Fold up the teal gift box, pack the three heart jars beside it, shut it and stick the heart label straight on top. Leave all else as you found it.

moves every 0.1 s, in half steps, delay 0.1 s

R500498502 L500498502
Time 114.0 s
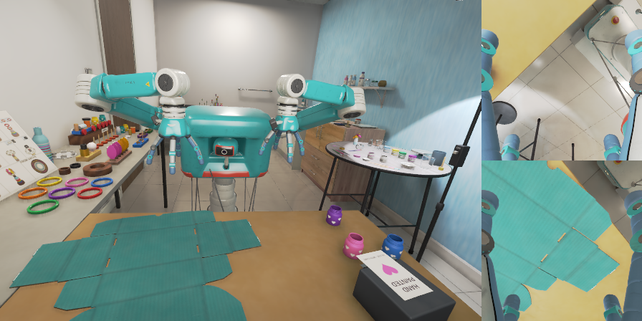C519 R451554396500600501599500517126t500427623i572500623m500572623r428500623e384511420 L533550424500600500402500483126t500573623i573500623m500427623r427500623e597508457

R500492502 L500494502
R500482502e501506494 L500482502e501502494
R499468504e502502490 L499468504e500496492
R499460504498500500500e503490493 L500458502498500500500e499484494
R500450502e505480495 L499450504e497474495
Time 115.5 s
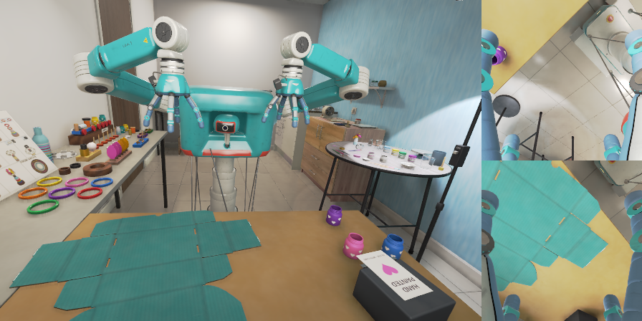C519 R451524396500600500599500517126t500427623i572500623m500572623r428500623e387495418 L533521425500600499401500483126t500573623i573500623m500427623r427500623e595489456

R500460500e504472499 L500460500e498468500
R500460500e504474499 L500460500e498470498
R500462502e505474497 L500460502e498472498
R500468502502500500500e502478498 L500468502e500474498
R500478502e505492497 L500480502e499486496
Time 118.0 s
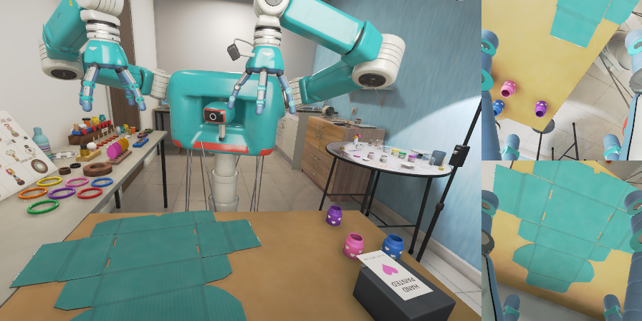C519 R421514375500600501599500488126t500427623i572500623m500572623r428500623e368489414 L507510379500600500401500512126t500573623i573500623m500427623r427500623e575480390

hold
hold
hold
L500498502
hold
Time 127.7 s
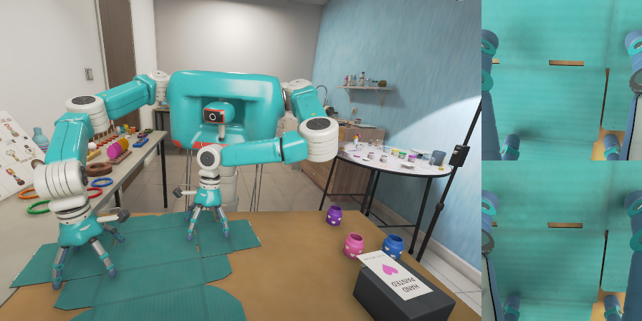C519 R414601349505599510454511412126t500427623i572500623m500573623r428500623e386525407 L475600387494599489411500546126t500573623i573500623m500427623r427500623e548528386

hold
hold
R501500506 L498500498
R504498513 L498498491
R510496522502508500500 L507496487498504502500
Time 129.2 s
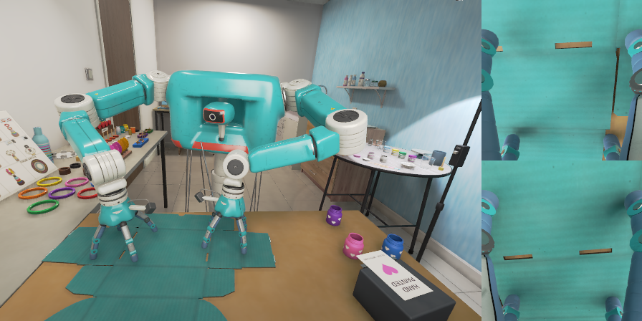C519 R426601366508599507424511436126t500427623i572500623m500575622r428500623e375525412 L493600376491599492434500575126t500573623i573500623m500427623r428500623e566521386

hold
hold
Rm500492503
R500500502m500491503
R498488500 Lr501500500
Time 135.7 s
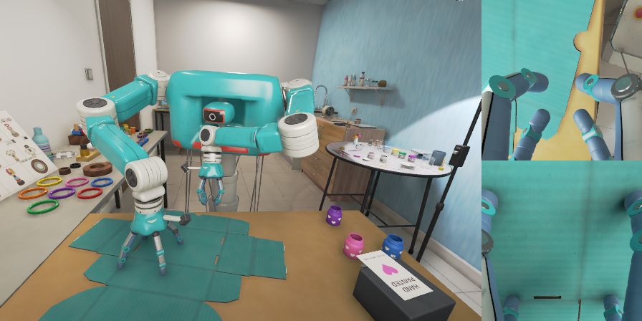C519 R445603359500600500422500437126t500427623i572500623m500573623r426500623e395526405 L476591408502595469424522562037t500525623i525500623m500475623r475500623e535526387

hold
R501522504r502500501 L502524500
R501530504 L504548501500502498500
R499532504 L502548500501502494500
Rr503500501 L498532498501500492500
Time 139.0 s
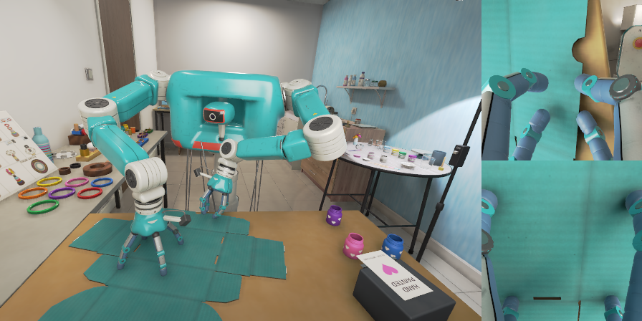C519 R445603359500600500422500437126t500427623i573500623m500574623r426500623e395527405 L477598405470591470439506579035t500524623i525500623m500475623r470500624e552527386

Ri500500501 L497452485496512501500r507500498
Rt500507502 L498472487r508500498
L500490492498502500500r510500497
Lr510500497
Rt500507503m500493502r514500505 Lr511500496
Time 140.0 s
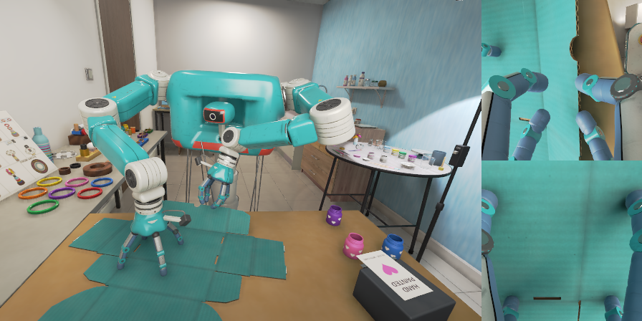C519 R445603359500600500422500437126t500427623i573500623m500573623r426500623e396527405 L476585398469590470444509583037t500525623i525500623m500475623r472500623e553513383

L491480417493492495500r513500496
L494506415493492495500
Rm500492503 L503520419495492495500
Ri498500500 L513526423495494495500r502500500
Rr516500505 L516526438495494495500r498500502
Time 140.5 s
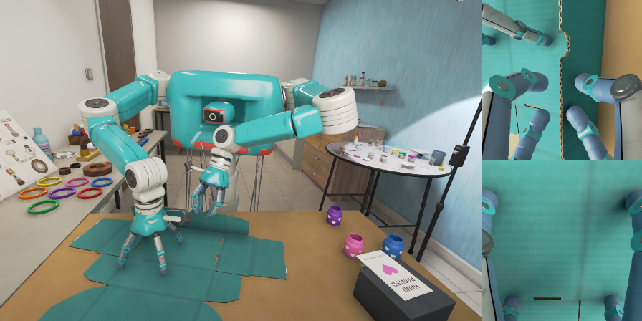C519 R445603359500600500422500437126t500427623i573500623m500573623r426500623e396527405 L476586379476590464439515578037t500525623i525500623m500475623r485500619e554510383

L509516461r495500503
Ri498500501 L504508480r494500503
L502504488r493500503
Rt500509503 L510498502502500500500r492500503
Rm500491503r517500505 L520488522504500499500r491500503
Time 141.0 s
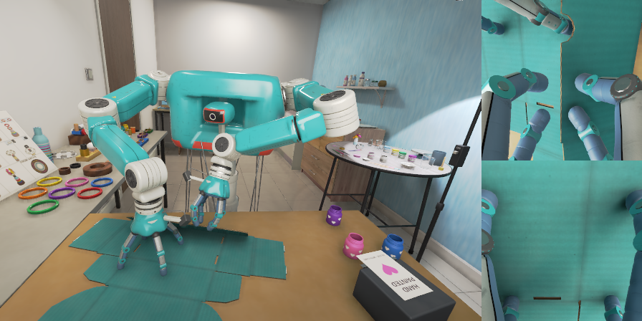C519 R445603359500600501422500437126t500427623i573500623m500573623r426500623e396527405 L478588374478590462438517577037t500525623i525500623m500475623r480500622e555511383

L530484548504500499500r492500503
L538490568504500501500r493500502e526494503
Ri498500501 L550504560506500499500
Ri498500502 L560514526511500498500
L565522498515500497500r501500499
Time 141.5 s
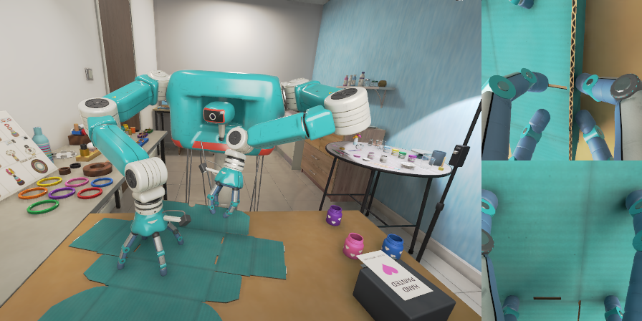C519 R445603359500600501422500437126t500427623i573500623m500573623r427500623e396527405 L490587387479592468438513577037t500525623i525500623m500475623r471500624e565509384

L567524490515500497500r503500499
Rr518500505 L567524490515500497500
Ri497500501m500490504 L567524488517500497500
L553516476514500501500
Rt500510503r518500506 L525500454509502508500e530474512
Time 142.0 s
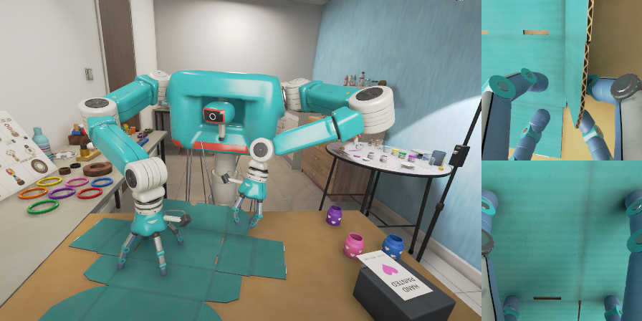C519 R445603359500600500422500437126t500427623i573500623m500573623r427500623e395527405 L507593384480596480438503579037t500526623i525500623m500475623r474500624e581507389

L495492438510504514500
Ri497500501 L476494432513504519500
L460496442517504519500
L445494457519504520500t500498499
Rr519500505 L436490482517508516500
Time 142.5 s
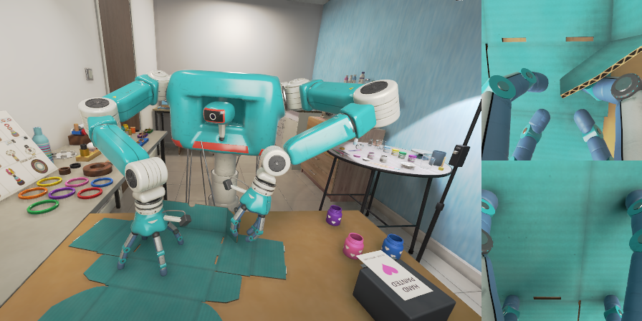C519 R446603359499600501422500437126t500427623i573500623m500573623r427500623e396527405 L500592370465593493442484580037t500525623i525500623m500475623r474500624e579505388

L435486510513514507500
Ri496500501 L439490533508518501500
Rm500490503 L445498545502518500500
L457508547498516500500t500500501
L469514543496516499500t500501501
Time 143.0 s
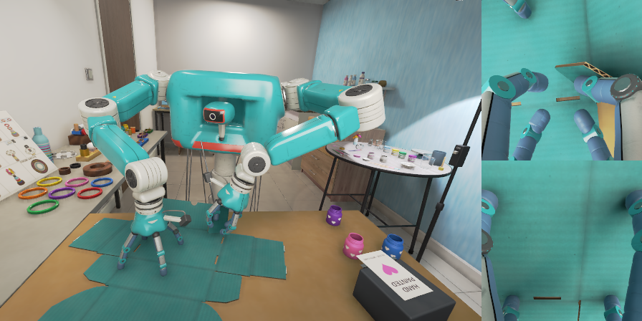C519 R446603359499600501422500437126t500427623i573500623m500573623r427500623e396527405 L485591379462592504455478586035t500523622i525500623m500475623r474500624e568507385

Rt500510504 L482514531496512499500
Ri496500502m500489504 L491508515t500502501e486502497
Lt500503501e492498499
Rr519500505
Rt500510503 L509496473504492501500
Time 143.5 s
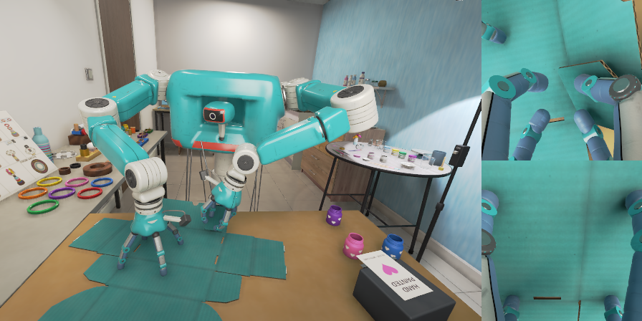C519 R445603359500600501422500437126t500427623i573500623m500573623r427500623e396527405 L482593383462593504460480589036t500524623i525500623m500475623r474500624e565508384

L523486433508482500500
L534482405510476500500
L536482395511476498500
L542496394507486495500t500500499
L552516396503506494500
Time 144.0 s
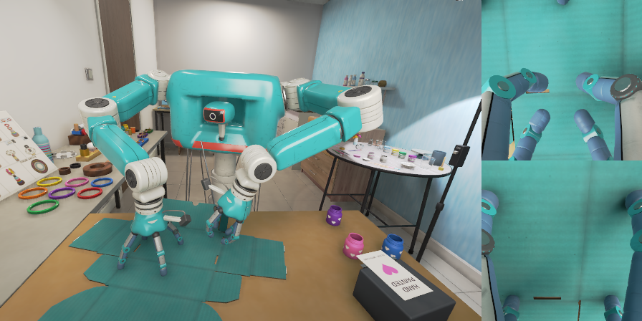C519 R445603359500600501422500437126t500427623i573500623m500573623r427500623e396527405 L491589360463593504445475579038t500526623i525500623m500475623r474500624e569508385

L560532399500518492500t500499500
Rm500488504 L560536397498522491500
Rr520500505 L546536419501518492500
L522538459507510495500
L505530487507502497500
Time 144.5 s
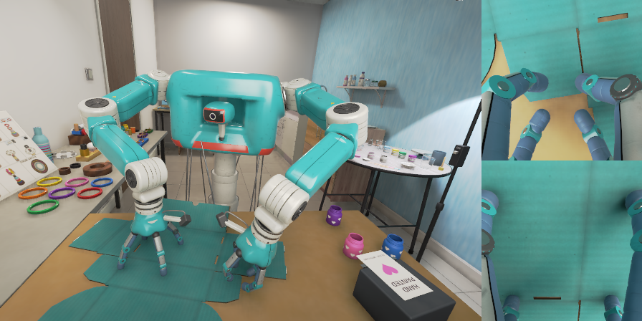C519 R445603359500600501422500437126t500427623i573500623m500573623r427500623e396526405 L503599339470595512455475586037t500525623i525500623m500475623r474500624e561520385

Ri495500502 L499514496504500499500
L501504496
hold
Rt500510503
hold
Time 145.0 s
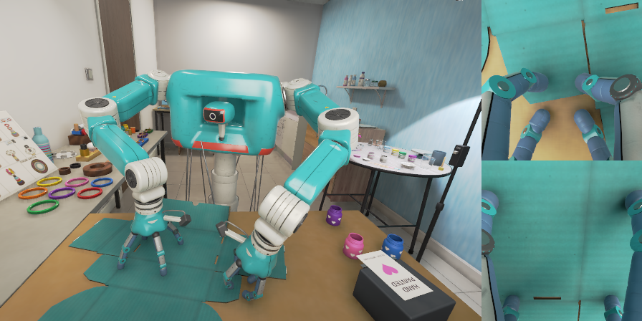C519 R445603359500600501422500437126t500427623i573500623m500573623r427500623e396527405 L503601339471595513455474586036t500525623i525500623m500475623r474500624e559522385

hold
L500502498
Rt500510503
hold
Rm500487504r520500506
Lm500498501
hold
L494502499500506498500
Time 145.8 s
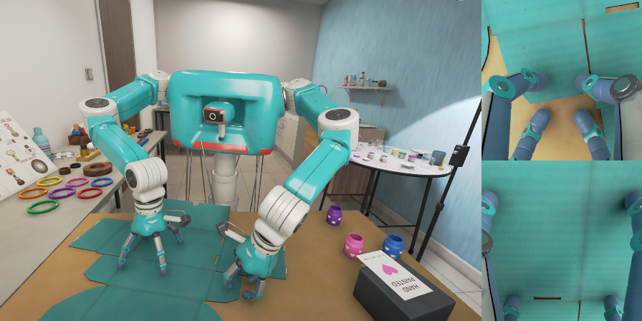C519 R446603359499600501422500437126t500427623i573500623m500573623r427500623e396526405 L503601339471595513455474586036t500525623i525500623m500476623r474500624e559521385

L486502499502512498500
L482502501502514498500
L482502499500514500500
L487502502484510507500m500497501
L487498504469506514500
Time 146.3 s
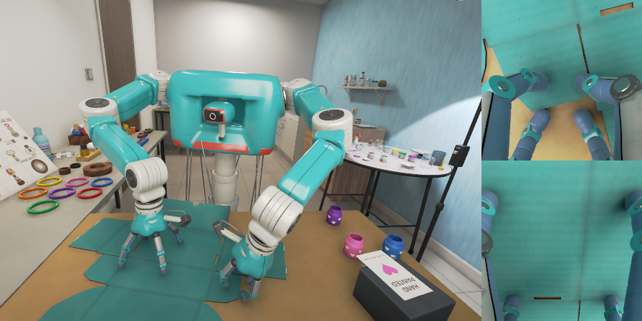C519 R446603359499600501422500437126t500427623i573500623m500573623r427500623e396527405 L502601339474595515463476590036t500525623i525500623m500476623r474500623e557521385

R499532504r520500505 L488496508462502519500
L490496508464500518500
L489496506477488514500m500503500
L486498501492474509500m500505499e510480500
L484498497499466506500m500506499
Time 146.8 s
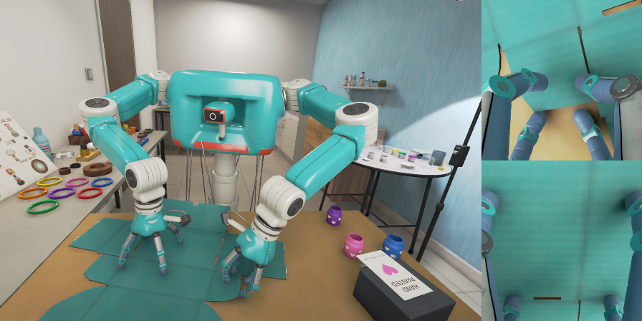C519 R445603359499600501422500437126t500427623i573500623m500573623r427500623e396527405 L501600341463592487459496591042t500525623i525500623m500469625r475500623e571516386

L484496497501464504500m500507498
Ri495500502 L491490496502460509500m500508498
L494480497502460513500m500507498
L486462499500474510500m500502500
L471444503m500499500r504500499
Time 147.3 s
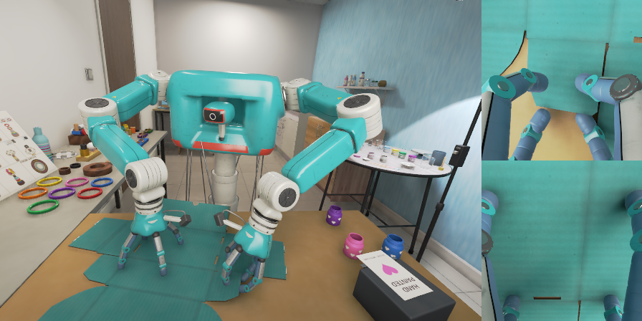C519 R445603359499600501422500437126t500427623i573500623m500573623r427500623e395527405 L500597340464590475431492572035t500525623i525500623m500477623r472500624e571510386

L452442505502504502500
Rm500488503 L444454506502510502500m500498500r505500499
L438476505504514503500r504500499
Rm500488504 L433496501507514503500
Rm500489504 L433514501513516505500r503500499
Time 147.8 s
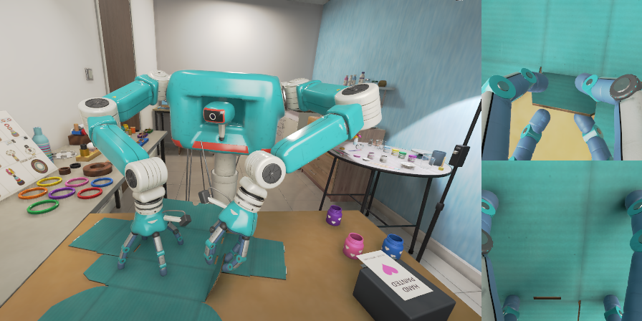C519 R445603359499600501422500437126t500427623i573500623m500572623r427500623e396527405 L487587341461590479437490577037t500525623i525500623m500475623r475500623e563508384

L436524502515516507500
L443534501513510507500
L451540503507506505500r501500500
L467534502
L484522499500500502500r499500500
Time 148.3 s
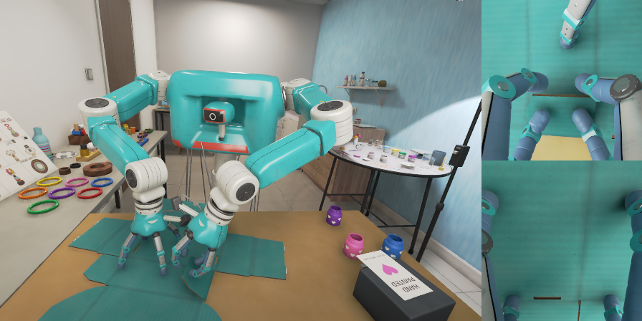C519 R446603359499600500422500437126t500427623i573500623m500572623r427500623e396527405 L473593343455589492445480581037t500525623i525500623m500475623r477500623e552518384

L494512497
L501502496
Rm500490504 L513482496500500498500r498500501
Rt500509504 L527458495499498494500
L542432492500498492500r498500501
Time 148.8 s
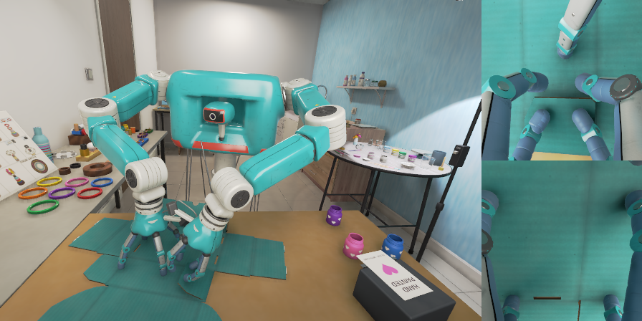C519 R446603359499600500422500437126t500427623i573500623m500572623r427500623e396526405 L472594343456589492445480581037t500525623i525500623m500475623r476500623e553517383

Ri495500502 L551420491500498490500r498500501
Rt500509503i495500502 L534446494r499500500
L511482498
Rt500508502 L500500498
Rm500491503
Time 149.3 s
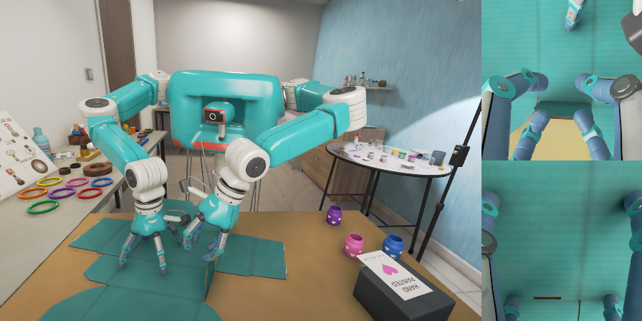C519 R446602359500600500422500437126t500428624i572500623m500572624r428500623e396526405 L480581342460591491443483580037t500525623i525500623m500475623r475500623e559508383

hold
Rt500507503
hold
hold
R499518504t500510500i490500500m500490500r513500501 L498500500500500498500t500508500i508500500m500492500r492500500
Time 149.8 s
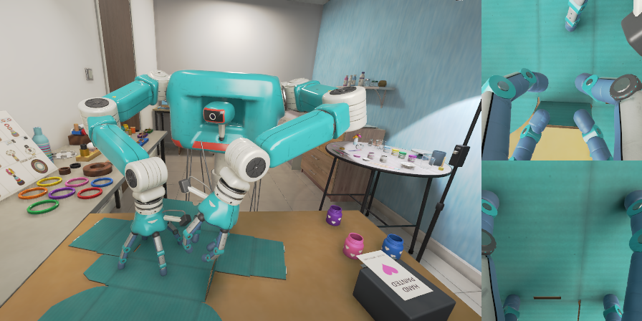C519 R446602359499600500422500437126t500427624i572500623m500572624r428500623e396526405 L480581342460591491443483580037t500525623i525500623m500475623r475500623e559508383

R499502504t500512500i488500500m500488500r513500500 L496500501501500496500t500517500i517500500m500484500r484500500
R499488504i488500500 L493498505501500496500t500523500i524500500m500477500r477500500
R495474507t500510500i488500500m500489500r512500500 L492494509501500494500t500525500i527500500m500473500r474500500
R482460533498502498500t500507500i489500500m500489500r511500500 L492494513501500492500t500526500i528500500m500472500r472500500
R466458561499502496500t500505500i489500500m500489500r512500500 L489496514501500492500t500522500i524500500m500476500r476500500
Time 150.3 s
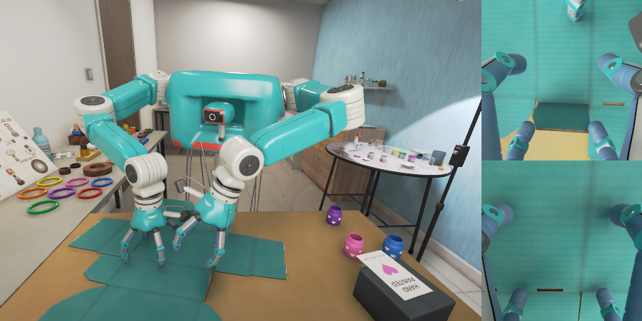C519 R444598362500600500422500437101t500442624i556500623m500556624r445500623e390523405 L479581343465593492442485580100t500557624i557500624m500444624r444500624e556506382

R460464570499500494500t500505500i488500500m500489500r512500500 L486498518502500490500i516500499m500483499r483500499
R466468563t500506500i489500500m500489500r512500500 L486498520502500488500t500508499m500492499
R472470554501500496500t500508500i488500500m500489500r512500500 L486502522504500489500t500504499
R477474548t500509500i488500500m500489500r512500500 L487506524504498489500t500501499
R477476547500500498500t500509500i488500500m500488500r512500500 L489508524503498486500e469488500
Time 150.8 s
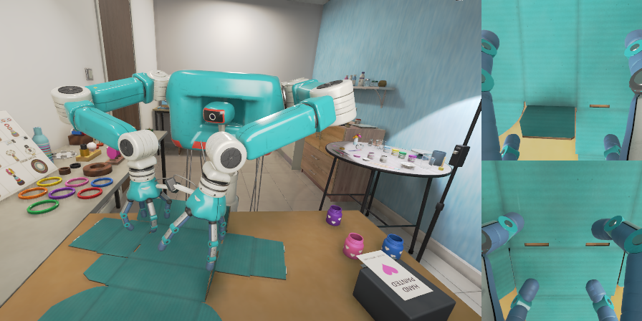C519 R436590376504600499422502438077t500451624i540500623m500542624r461500623e374519410 L476582347473596494441488580126t500573623i572500623m500428623r427500623e551505382

R478476543500500498500t500508500i488500500m500487500r512500500 L491510525503500486500
R478480541t500511500i494500500m500488500r506500500 L491516527503500486500
R480484541500500498500t500512500i494500500m500494500r506500500 L493520527503500486500
R480484539t500513500i496500500m500496500r503500500 L495522526502500488500
R481486537500500498500t500506498i489500497m500489497r511500497 L495524526504498489500
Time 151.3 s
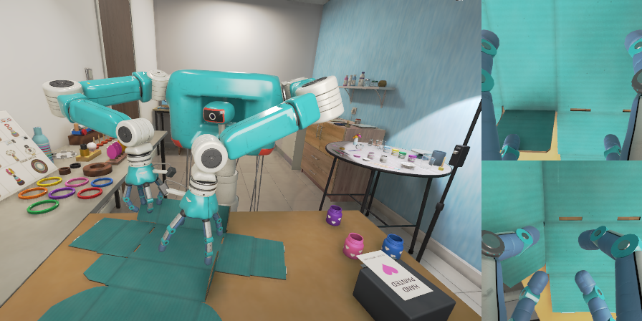C519 R430585389506600499422504437044t500470624i527500623m500527624r474500623e363515417 L473587355487599497439494579126t500572623i572500623m500428623r427500623e542504382

R483490537501500496500t500515493i476500489m500476489r523500489 L495528528504498491500
R483494537t500503500i501500500m500501500r499500500 L494528529502500490500
R483496537i508500503 L496528532502500490500
R485496536498500498500 L496526534502500490500
R485498534 L499528538501500492500
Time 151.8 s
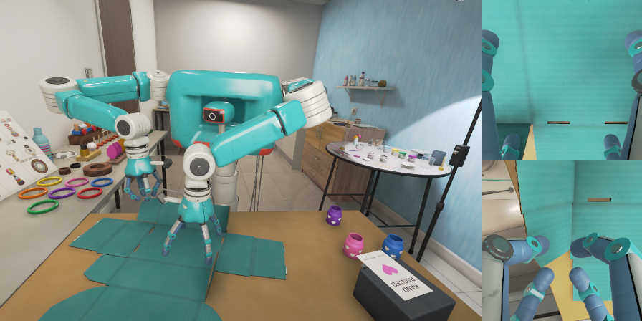C519 R425583398508600498422505437034t500475623i523500623m500523623r477500622e355514424 L472595362496600499438498578126t500572623i572500623m500428623r427500623e535508383

R485502534 L499524538501500492500
R486504532 L499514524
R486504532500500498500
R486504532
R486504530500502498500
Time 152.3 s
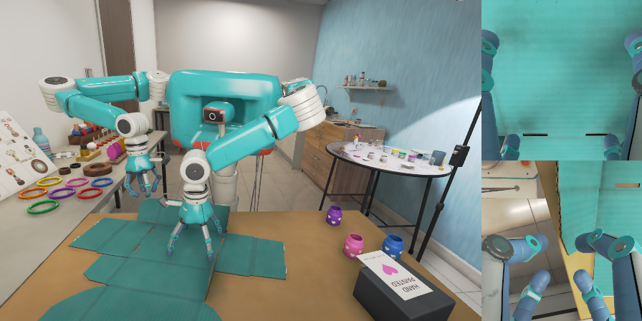C519 R422585407509600498422506437037t500475623i525500623m500525623r475500623e350514430 L472599368500600500438500578126t500572623i572500623m500428623r427500623e533509384

R492500519
R499498508500500500500
hold
hold
R500498500
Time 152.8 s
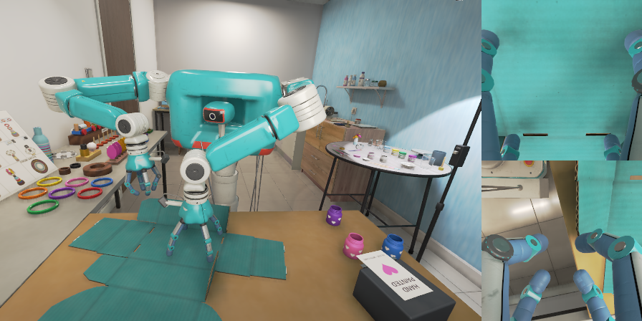C519 R421585409510599498422507438037t500475623i525500623m500525623r475500623e349514431 L472599368500600500438500578126t500572623i572500623m500428623r427500623e533509384

hold
L500496502
L499494504
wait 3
L500508502
R498498500 L499518504
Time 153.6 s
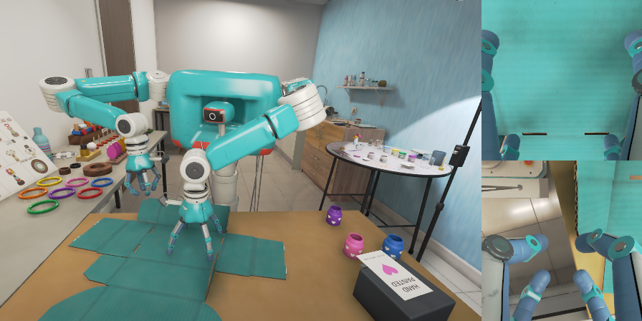C519 R421585409510599498422507438037t500475623i525500623m500525623r475500623e349514431 L472599368499600500438500578126t500572623i572500623m500428623r427500623e533509384

R498504498498500500500 L499524504
R497510493494500501500 L500524502
R499518486490500500500 L500522502
R498526477486500501500 L502530502
R497532473484500501500 L502532502t500500501r502500501
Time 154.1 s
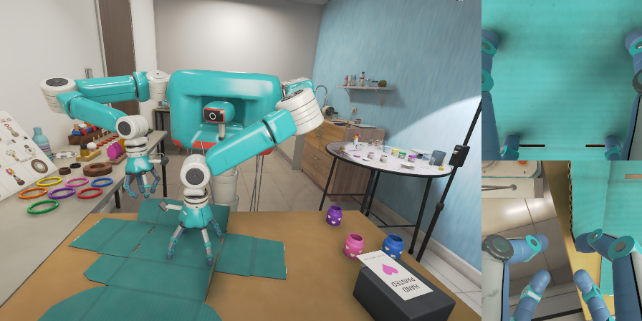C519 R420588406510599493422503438037t500475623i525500623m500525623r475500623e349517432 L472602368499600499438500578126t500573623i572500623m500427623r425500622e532512384

R496532469484500499500 Lr503500501
R491526460483498493500 Lm500501501
R489516449484498487500 Li501500500r504500502
R491498439490498486500
R496482434499496484500 Lm500502501r505500502
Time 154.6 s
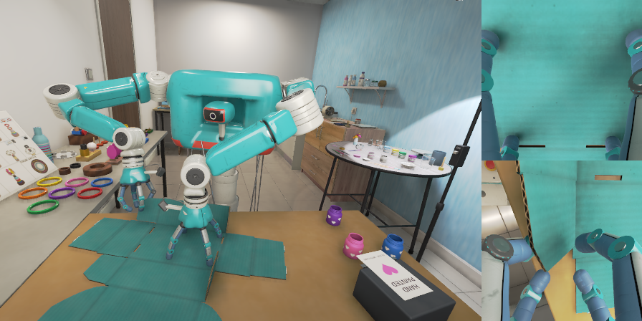C519 R419595396515597479422498437037t500475623i525500623m500525623r475500623e348520434 L472602368499600499438500578126t500573623i572500623m500426623r425500622e533512384

R509478432506496481500 Lt500499500
R522482435510496478500 Lr506500502
R543484453514496478500 Li501500499m500503501
R558482474516494481500 Lt500498501
R565488498512488490500t500500499 Lr507500503
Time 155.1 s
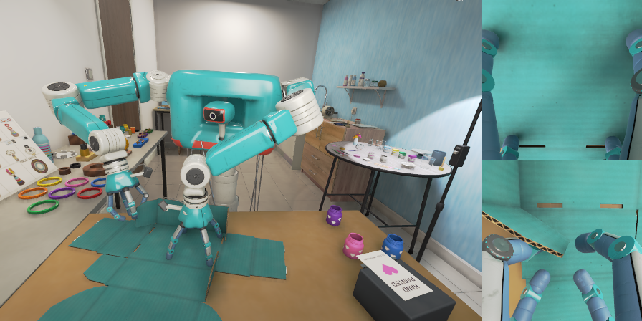C519 R425590382533593487426517435036t500475623i525500623m500525623r475500623e353519428 L472602368499600499438500578126t500574623i572500623m500426623r425500622e533512384

R566496515507482497500 Li501500500m500503502r508500503
R564508526502480500500 Lm500504502
R555518531498482500500t500498501 Lr508500503
R540520526496486499500e519512485 Lt500497501i501500500r508500503
R523516519496490499500t500497501 Lr509500504
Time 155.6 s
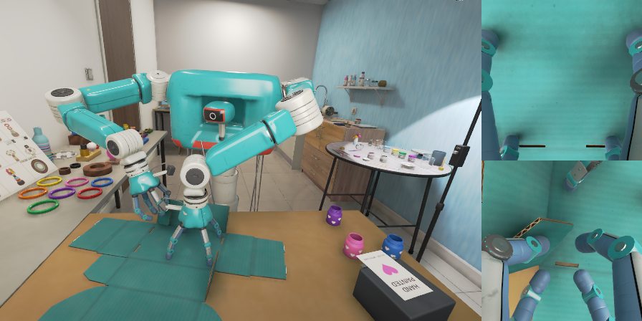C519 R442592388537593495438521424035t500476622i525500623m500525623r475500623e361523421 L472602368499600499438500578126t500574623i573500623m500426623r426500622e532512384

R509508508498494502500
Lt500497502m500505502
R494498489502504500500t500498501 Lr510500504
R485496473504508499500
R470488443506514499500 Lt500496501
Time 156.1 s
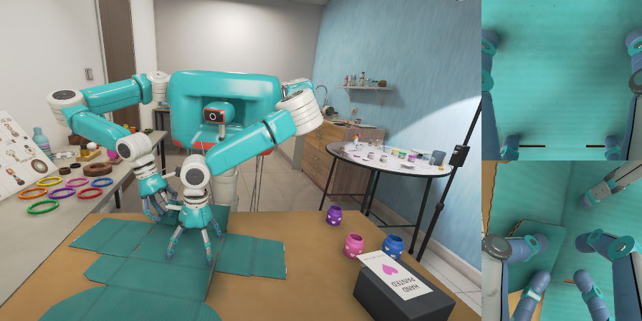C519 R443593388537593495439520423037t500474623i525500623m500525623r475500623e361523421 L472602368499600500438500578126t500573623i573500623m500426623r426500623e532512384

R454482418508522500500 Lm500506502r511500503
R444482408510522500500t500501500
R440490407508516500500 Lm500506503r511500504
R434508408505500505500
R427524411502486509500 Lr512500505
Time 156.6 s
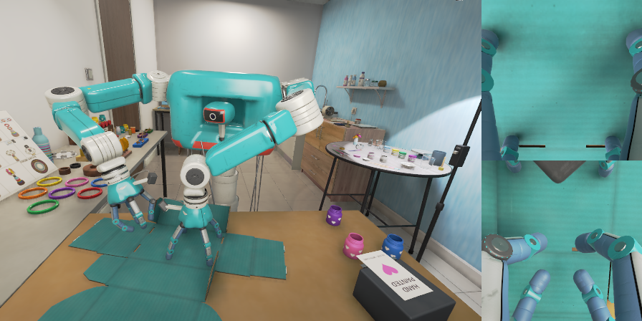C519 R429590367536593496429525435037t500474623i525500623m500525623r475500623e364521418 L472602368499600499438500578126t500573623i573500623m500426623r426500622e532512384

R423534414500480508500 Lm500507502
R427536421500480508500 Lt500495502r513500504
R453536448505488507500 Lr513500504
R484534479509496504500 Lm500507503
R497522495 Lr514500504
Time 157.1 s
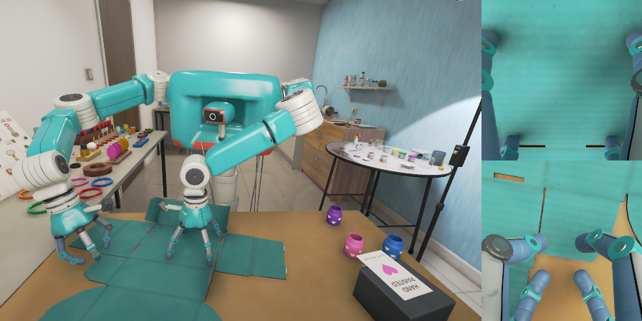C519 R414598350531595504437523426037t500474623i525500623m500525623r475500623e374525412 L472602368499600500438500578126t500573623i573500623m500426622r426500622e532512384

R498508498
Lm500508503r514500505
Lt500494503r514500505
Lr515500505
hold
R499502496 Lr515500505
R498502491 Lt500494502m500509503
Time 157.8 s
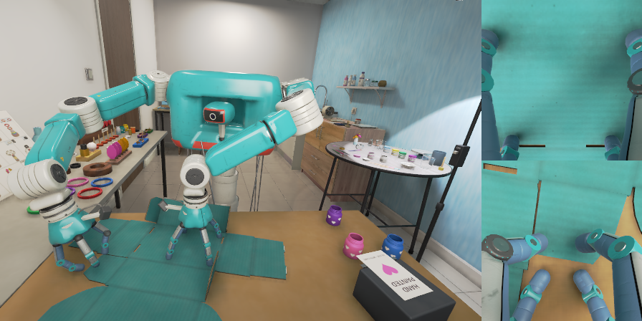C519 R413601350530595506437525427037t500474623i525500623m500525623r475500623e377527411 L472602368499600500438500578126t500573623i573500623m500426623r426500623e532512384

hold
R499502496 Lr516500506
hold
Lm500509504r516500505
hold
R505502497502494500500 Lm500510504
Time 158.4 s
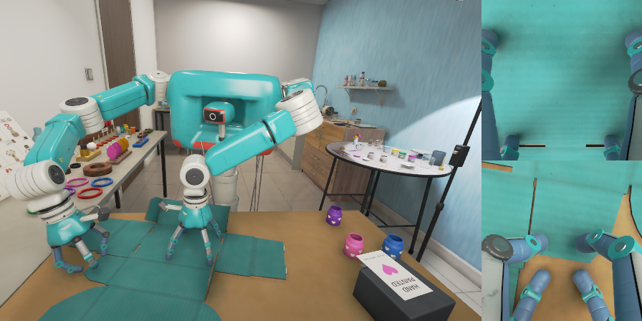C519 R413601349530595506437525426036t500474623i525500623m500524623r475500623e378527411 L472602368499600500438500578126t500573623i573500623m500427623r426500623e532512384

R513502498504490501500 Lt500493502r516500505
R519502497504486501500m500502501
R515502497500486500500 Lm500510503r517500505
R514500501487490495500
R514500503473494493500
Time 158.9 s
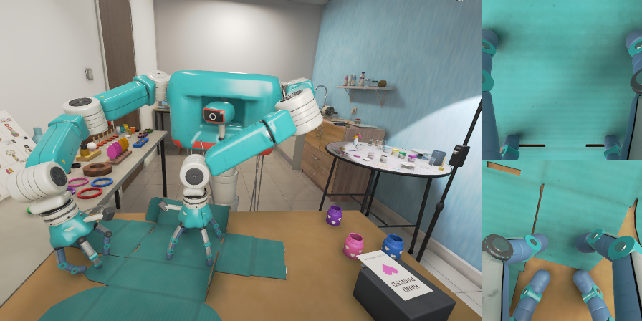C519 R415601349528596507444523420037t500474623i525500623m500525623r475500623e380527410 L472602368500600500438500578126t500573623i573500623m500427623r427500623e532512384

R513498505463496491500
R513496505461498491500 Lr517500504
R514494503471508490500
R514496499485518491500m500495499r499500501
R515498495493526495500m500493498 Li500500499m500511504
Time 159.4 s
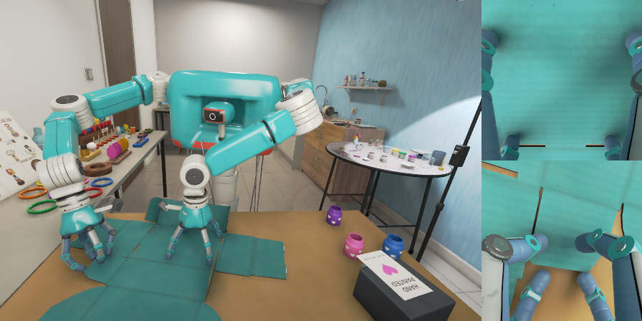C519 R415601350532593482441504419043t500474623i525500623m500531625r475500623e366527418 L472602368499600500438500578126t500573623i573500623m500427623r427500623e532512384

R515498495497532495500m500492498 Li499500500r518500505
R511494496500536492500m500491498
R507488497500536490500m500491498
R509476498500530490500m500495499r503500499 Lt500492503
R515460497500520492500m500501500 Lr517500506
